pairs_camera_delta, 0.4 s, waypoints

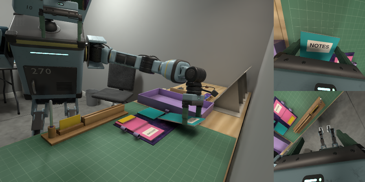R -281 -206 613, -10 96 28, -92 2 -39, 110. L 244 135 728, -8 100 1, -71 -5 -70, 108. Base. Camera 359, 10 -96 -28

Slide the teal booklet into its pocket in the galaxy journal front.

R: position x=+0 y=+0 z=+0 | L: position x=-8 y=+17 z=+8 rotation rx=+1.6 ry=-0.1 rz=+2.3 grip=-8 | base forward=+0 left=+0 turn_left=+0.0
